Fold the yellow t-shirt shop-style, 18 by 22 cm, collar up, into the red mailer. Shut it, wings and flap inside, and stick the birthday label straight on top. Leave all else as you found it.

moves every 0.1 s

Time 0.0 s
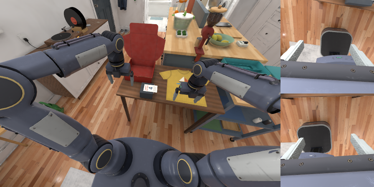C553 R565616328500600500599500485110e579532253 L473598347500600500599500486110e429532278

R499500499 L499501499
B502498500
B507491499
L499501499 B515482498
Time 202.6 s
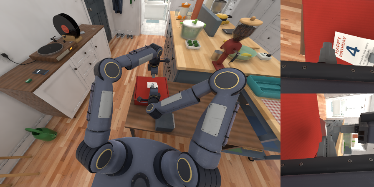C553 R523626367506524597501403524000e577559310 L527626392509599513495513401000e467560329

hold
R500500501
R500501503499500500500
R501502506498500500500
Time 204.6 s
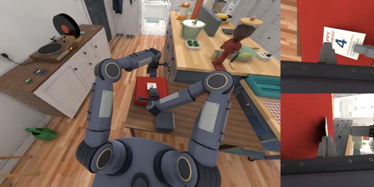C553 R524640374505534594502406534000e578567316 L526634392508599511495511401000e467562330

R499508497 L498509499
R499508498 L498509499499500500500
R500507498499500500500 L498509499
R500505498 L498508499
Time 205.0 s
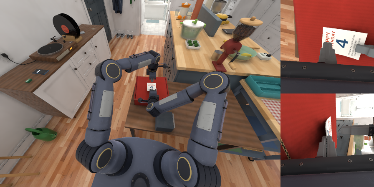C553 R524643373505535594502406535000e577569318 L525638392508599510495510401000e467563331

R500504498500500500500 L498508498500500501500
R499503498 L499506499
L499504499
R500500499 L499501499
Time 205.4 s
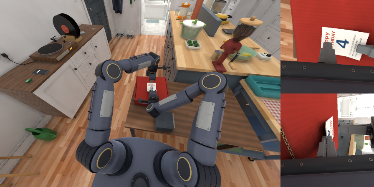C553 R524645373505534594502406534000e577570318 L525641392507599510495510401000e467564332

hold
hold
hold
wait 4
L500502499
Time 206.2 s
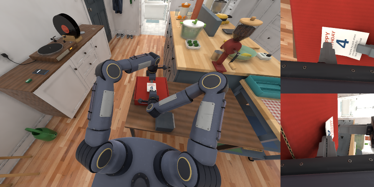C553 R524645373505534594502406534000e577570318 L525640392507599510495510401000e467564332

L500505499
L500508499
L500509499
L500509499
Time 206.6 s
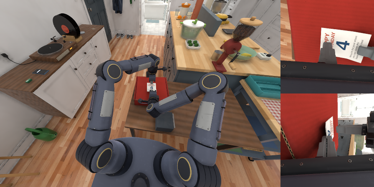C553 R524645373505534594502406534000e577570318 L525644392507599510495510401000e467565333

L500507499
L500506499
L500505499
L500504499
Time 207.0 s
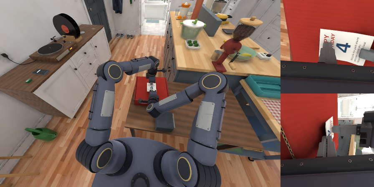C553 R524645373505534594502406534000e577570318 L525647392507599510495510401000e467566333

L500504499
hold
L499502499
L499502499499500500500
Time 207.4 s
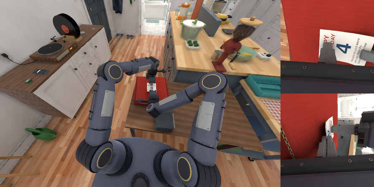C553 R524645373505534594502406534000e577570319 L525648392507599510495510401000e467566334

hold
hold
hold
R499499499500500500508
hold
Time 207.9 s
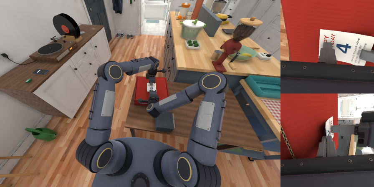C553 R524645373505535594502406534000e577570319 L525648392507599509495510401000e467567334

hold
hold
hold
hold
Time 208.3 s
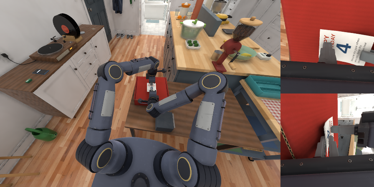C553 R524645373505534594502406534006e577570319 L525648392507599509495510401000e467567334

R500498499
R500498497
R500498495
R499497493
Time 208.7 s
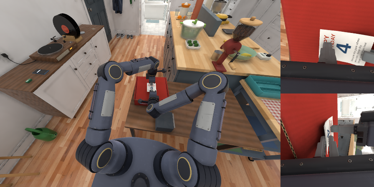C553 R524644371505535594502406534006e577570318 L525648392507599509495510401000e467567334

R499496491e502500499
R499496489
R500496488500500500503
R499494487
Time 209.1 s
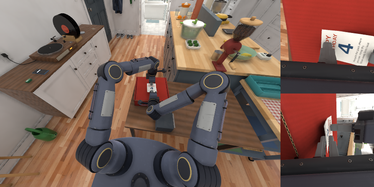C553 R524643367505534594502406534006e577569318 L525648391507599509495509401000e467567334

R499494488500500500504
R499494491
R499493491500500500506
R499492491
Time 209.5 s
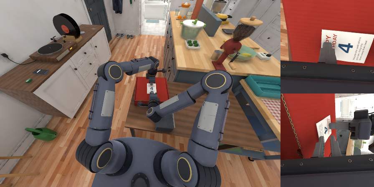C553 R523640364505534594502406534013e576566316 L525648392507599509495509401000e467567334

R499493492
R500494493
R500495495
hold
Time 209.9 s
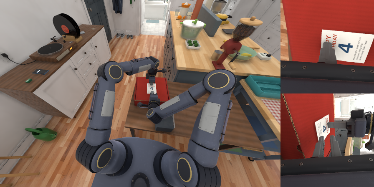C553 R523638361505534594502406534013e576564315 L525648392507599509495509401000e467567334

hold
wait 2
R500498497500500500503
R500496495500500500508e503500500 L500502501
R500494492
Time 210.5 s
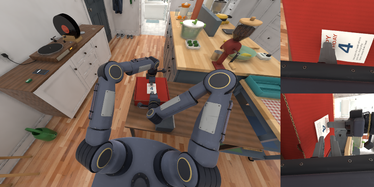C553 R523637360505534594502406534018e577564315 L525648392507599509495509401000e468567334

R500494491499500500514
R500491489 L499499499
R502490487500501500506 L499496497
R503490487500501500500 L499493490
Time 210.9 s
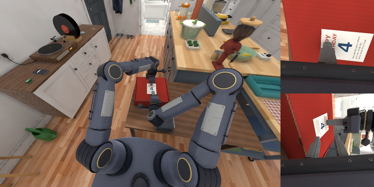C553 R524634355505535593502406535033e577560312 L525647391507599509495509401000e467566333

R502490487499500500512 L499492483
R503490488 L499495480
R504490489500500500514 L499498481
R505490490500501500500 L499501484
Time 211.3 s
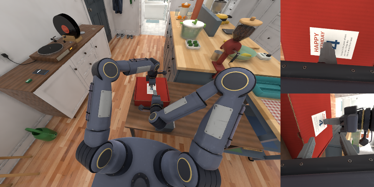C553 R525630350505536593502407536059e578556307 L525646383507599509495510401000e465561330

R506490489499500500513e508493487 L499504487
R506490489 L499505492
R508490489500500500513 L500506496
R508490490 L500505499
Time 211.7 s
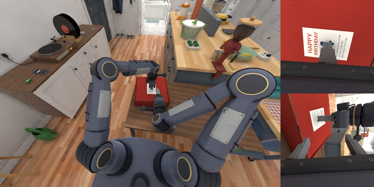C553 R529625346505537593502407537085e581551301 L525648381507599509495510401000e464560329

R509491491499500500510
R509491492
R508493492500500500505
R506494494 L499500498
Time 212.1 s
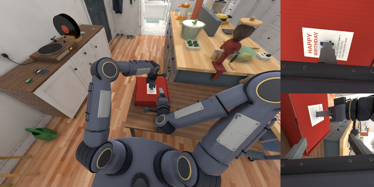C553 R532622343505537593502407537100e585546293 L525648381507599509495510401000e464560330

R504495497 L499496496
R502497498 L499493491
R500499498 L499492486
L499494483
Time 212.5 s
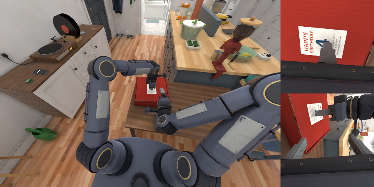C553 R533621342505537593502407537100e586545290 L524646376507599509495510401000e463557328

L499498482
L499501486
L499504489
L499506493
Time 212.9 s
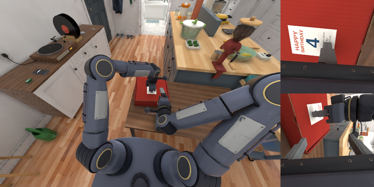C553 R533621342505537593502407537100e586545290 L524647371507599509495509401000e462555325

L500506496
L499505498
L499503499
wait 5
L499500499
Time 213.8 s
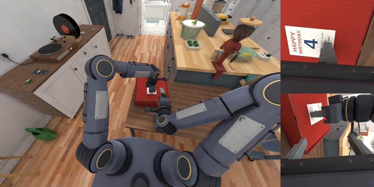C553 R533621342505537593502407537100e586545290 L524648371507599509495510401000e462555326

L499497499500500500508
L499492499
L500487499500500500514
L500482500
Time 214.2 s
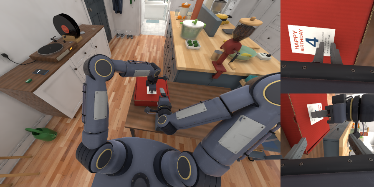C553 R533621342505537593502407537100e586545290 L524645371507599509495509401014e462554325

L499480500500500500515
L497480499
L495479499500500500514
L492478500
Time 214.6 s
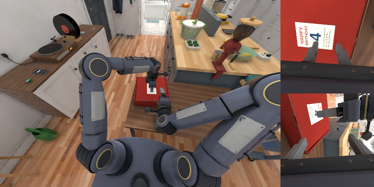C553 R533621342505537593502407537100e586545290 L523636371507599509495509401042e460551322

L490478500500500500514
L488478500
L486477500500500500515
L484476500
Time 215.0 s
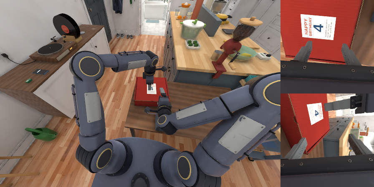C553 R533621342505537593502407537100e586545290 L517626371507599509495509401071e455547318

L482476500500500500514
L479476501
L478475501500500500511
L479477500
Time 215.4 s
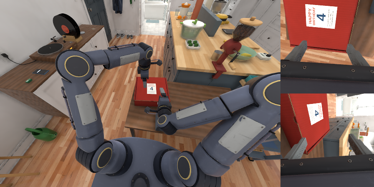C553 R533621342505537593502407537100e586545290 L509616372507599509495510401095e449544314

L480480500500500500505
L485485500
L490489500
L494494499
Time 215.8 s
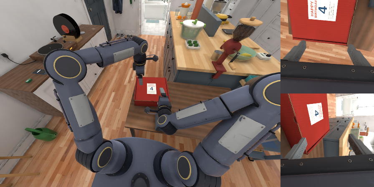C553 R533621342505537593502407537100e586545290 L503610372507599509495509401100e445542310

L498497499
hold
hold
hold
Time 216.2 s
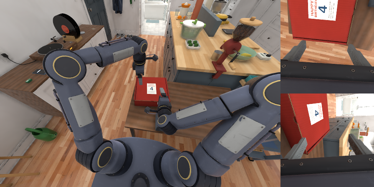C553 R533621342505537593502407537100e586545290 L503610372507599509495509401100e445542310

hold
hold
hold
hold
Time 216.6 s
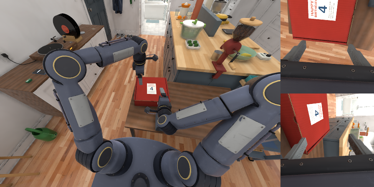C553 R533621342505537593502407537100e586545290 L503610372507599509495509401100e445542310

hold
hold
hold
hold
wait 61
done
